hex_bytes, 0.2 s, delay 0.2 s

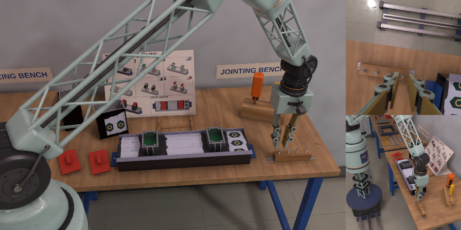R 392 893 973, 0 100 0, -100 0 -6, 22. Base. Camera 993, -2 61 79, 100 3 0

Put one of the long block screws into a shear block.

8057F488D800800800E0A800800800
